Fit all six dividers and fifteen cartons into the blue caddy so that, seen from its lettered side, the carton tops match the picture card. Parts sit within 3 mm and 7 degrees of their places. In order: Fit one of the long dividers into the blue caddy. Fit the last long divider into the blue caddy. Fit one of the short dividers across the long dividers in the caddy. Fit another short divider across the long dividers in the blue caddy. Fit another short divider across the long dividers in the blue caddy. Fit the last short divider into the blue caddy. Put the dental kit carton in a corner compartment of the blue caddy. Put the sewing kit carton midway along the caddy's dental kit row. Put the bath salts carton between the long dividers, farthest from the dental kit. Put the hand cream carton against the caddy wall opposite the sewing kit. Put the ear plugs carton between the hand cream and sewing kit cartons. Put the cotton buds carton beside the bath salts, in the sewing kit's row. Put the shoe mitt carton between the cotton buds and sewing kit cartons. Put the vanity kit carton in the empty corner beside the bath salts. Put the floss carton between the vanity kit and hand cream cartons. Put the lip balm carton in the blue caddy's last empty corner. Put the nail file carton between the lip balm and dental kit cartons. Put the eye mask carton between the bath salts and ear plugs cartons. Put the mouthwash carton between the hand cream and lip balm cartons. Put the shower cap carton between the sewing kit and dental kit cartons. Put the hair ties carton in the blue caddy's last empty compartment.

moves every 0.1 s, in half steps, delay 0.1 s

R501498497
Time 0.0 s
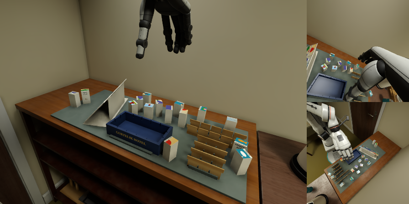C527 R506523384500600500563500578136t521485675i530648677m506649678r482650673l460647646e467476256

B499505504
B498517516
B496533529
B494546540
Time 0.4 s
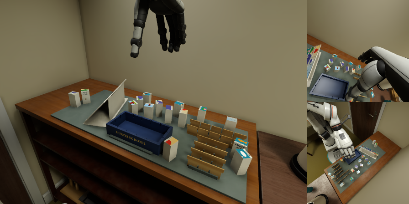C527 R498522388500600500560500580136t521485675i530648677m506649678r482650673l460647646e465476258

B493551545
B493550545
B494541537
R505498496 B496528526
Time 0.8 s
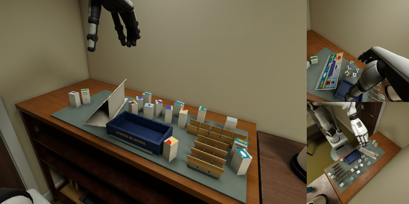C527 R464523402500600500551500586136t521485675i530648677m506649678r482650673l460647646e446476269

B498511511
hold
hold
hold
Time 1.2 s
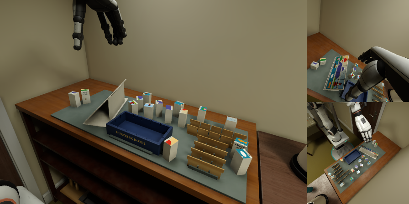C527 R452522405501600500547500588136t521484675i530648677m506649678r482650673l460647646e438476272

hold
hold
hold
hold
Rm500498500
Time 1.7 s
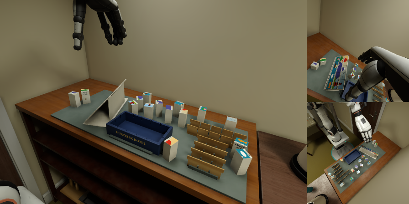C527 R451522405500600500547500588136t521484675i530648677m506649678r482650673l460647646e438476272

Ri497500500m500479499r500489502l500498501
Ri494500500m500442482r500447494l502472509
Ri493500499m502423449r502412457l508428497
Ri495500499m503438433r503424428l510412459
Rm503471448r502463436l506441434
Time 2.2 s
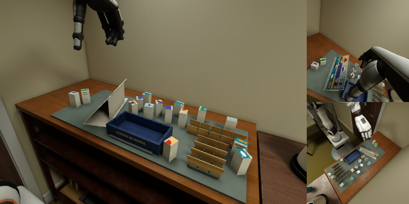C527 R451522405500600500547500588113t521484675i524648677m506590659r483594664l463614655e438476272

Rr501493467l502480446
Rm500499493l500500475
Rm500500498r501500497l502500496
R510500497t500505501i499487502r501501494l501501496
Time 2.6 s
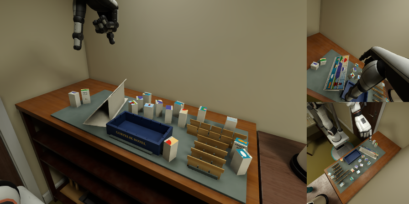C527 R451522405500600500547500588099t521484675i522648676m509562607r485556600l469555589e438476272

R524498495t500511501i499482502
R550498491502502499500t500512501i500482501
R581498486t500513500i500487500
R603498481502502499500t500512500i500487500
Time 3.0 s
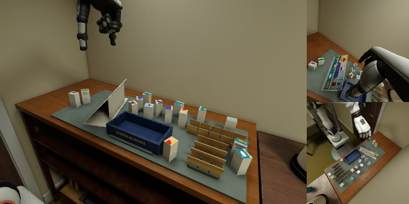C527 R457522404501600500547499588081t522494677i521631678m509562606r486557595l470556585e438476271

R613500480502504499500t500513500i500486500
R618508481t500513500i500487500
R618522481501504498500t500512500i500488500
R617544479503504497500t500511500i500488500
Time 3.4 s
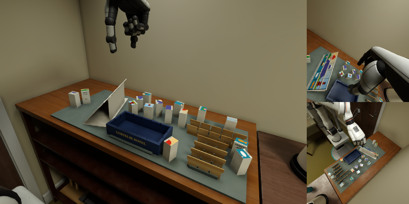C527 R480523401500600501549499587057t522510677i521614678m509562606r486557595l470556585e436476272

R617566479503504497500t500511500i500488500
R617580479503504497500t500510500i500489500
R617586479503504497500t500510500i500489500
R617588479503504497500t500510500i500489500
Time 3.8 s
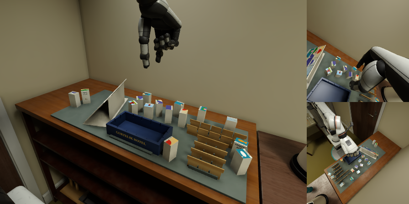C527 R505536397501600503550497586036t522523677i522600678m509562606r486557595l470556585e438476277

R617590479501506498500t499511500i500489500
R617590479501506496500t500511500i500495500
R617588479503504495500t500511500i500495500
R617588479t500511500i500498500
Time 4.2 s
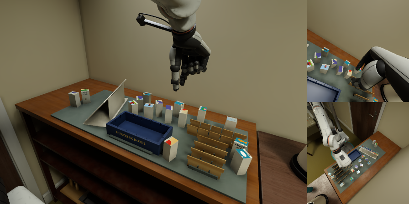C527 R531555393501600504553496585018t521536677i522588678m509562606r486557595l470556585e446476286

R615590480503504497500t500502499i501495499m500500499r500500499l500500499
R609586481t501509497i502488496m500500496r500500496l500500497
R605582481503504495500t500503500i499500500m500501500r500500499l501500500
R585568485503504495500t500506499i500497499m500500499r500500499l501500500
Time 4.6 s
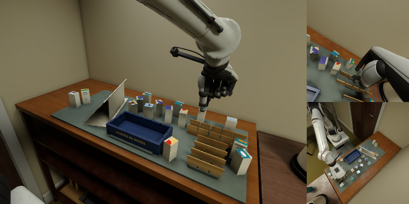C527 R556574389501600505554495584006t522545676i523582677m509562604r486557593l470556584e463481296

R556546491t500511497i501492497m500500497r500501497l500501498
R528522496t499498501i499504501m500500501r500500501l500500501
R508508500t500500501i500502501m500500501r500500501l500500501
Rt500503500i500498500m500500498r500501498l501500498
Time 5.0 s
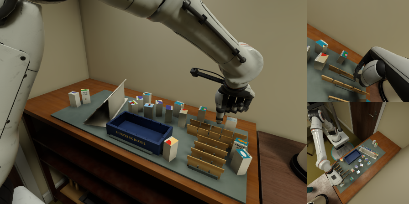C527 R570585387503600506555494583000t522554674i524576675m509562602r486557591l470556582e473486300

Rt500497501i499504501m500500501r500500501l500500501
Rm500500502
hold
hold
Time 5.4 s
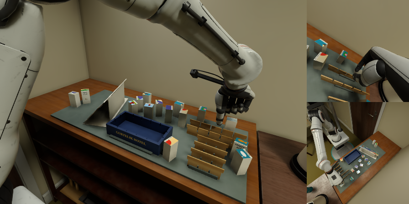C527 R570585387503600506555493583001t521550676i523582677m509562604r486557593l470556584e473486301

R498496499
hold
R498496499
hold
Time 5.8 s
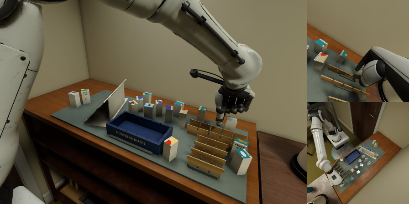C527 R570585387504600506555493583005t521547677i522585678m509562605r486557594l470556585e473486300

hold
R491516499
R487536500500502500500
R489546499
R496540499t500503500i500499500
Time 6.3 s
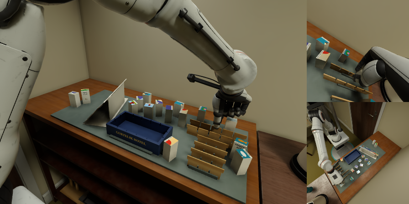C527 R569590387503600506556493583005t521547677i522585678m509562605r486557594l470556585e473486301

R499528498t500502500
R498514499t501506499i501495499m500500498r499501498l501500498
R498504499t500504500i500497500m500499500r499500500l501500500
Rt500504500i500497500
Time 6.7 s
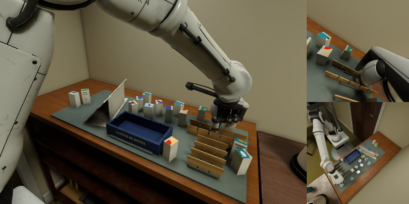C527 R568595387503600506556493583000t522551676i523582677m509562604r486557593l470556584e475487302

R499498498t500503501i500498501m500500501r500500501l500500501
Rt500504500i500497500
Rt500504500i501496500
Rt500505500i501495500
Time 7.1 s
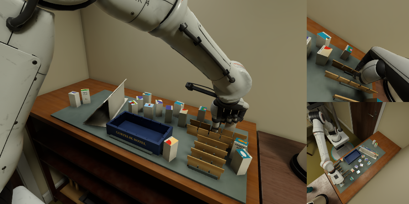C527 R568596387503600506556493583000t522555677i523579678m509562605r486557594l470556585e475487302

Rt499500500i500499500
Rt500505498i500495498m500500499r500500499l501500499
Rt501511496i502490496m500499495r500500496l501500496
R498496499t502515494i503486494
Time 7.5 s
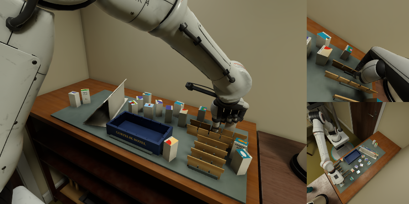C527 R568595387503600506556493583000t521557677i523577678m509562605r486557593l470556584e475487302

R498482499i502487495m500500495r500500496l501501496
R498464501i502487495m500500495r500500496l501501496
R500436500r500501496
R496416499m500500496r500501496l500501497
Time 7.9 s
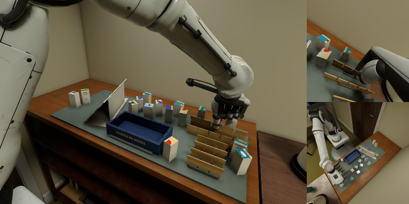C527 R568591387504600506556493583000t522558676i523577677m509562598r486557588l470557579e474486302

R481404500500498500500m500500496r500501496l500501497
R458408498500496500500
R427410499500492500500m500500496r500501496l500501497
R395418498499490502500
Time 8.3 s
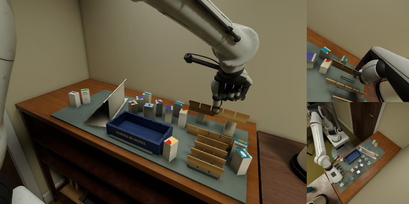C527 R562571387504600507554492584000t522558676i524577678m509562594r486558583l470558575e466482297

R378444497499490502500m500501497r499501497l500501497
R372470497499490502500
R372492497499488502500m500502498r499502499
R372504497499488502500
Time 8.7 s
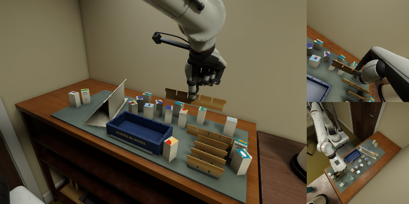C527 R536561387504600507548492587000t522558676i524577678m509563590r486559580l469559572e449477287

R374524497499490502500
R375546496499490502500r500502499
R376568498499488502500
R386576497501490502500
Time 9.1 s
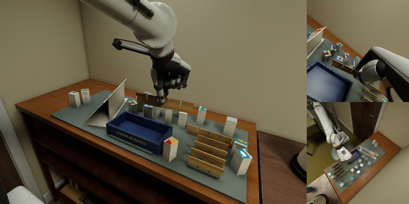C527 R509568386504600506542493591000t522558676i524577678m509564589r486561580l469559572e436476275

R415562497501492504500
R447540497
R477518499
R491508499
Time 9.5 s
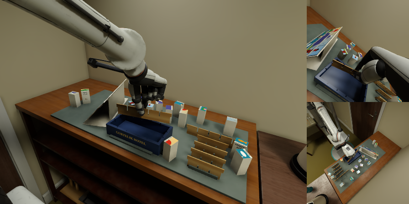C527 R494579386503600507537492592000t522558676i524577678m509564589r486561579l469559572e433476270

hold
hold
R500498500
hold
R499506498
